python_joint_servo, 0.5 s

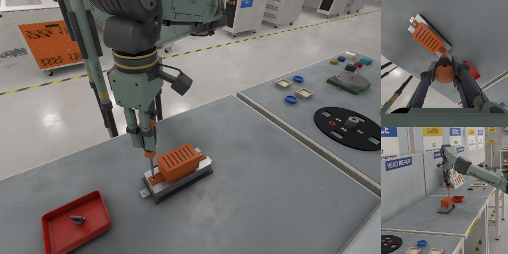R joints -28 116 79 84 65 103 -103, 721 -168 217, 0 0 -100, 67 -74 0, 31. Torso joints 604. Base. Camera 1000 -266 499, -60 44 -67, 56 83 4
arm.servo_j([-0.492, 2.025, 1.372, 1.461, 1.133, 1.796, -1.805])
arm.gripper.move(0.031)
torso.move(0.604)
base.move(0.000, 0.000, 0.000)

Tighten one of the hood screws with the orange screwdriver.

arm.servo_j([-0.451, 1.918, 1.268, 1.459, 1.236, 1.897, -0.664])
arm.gripper.move(0.000)
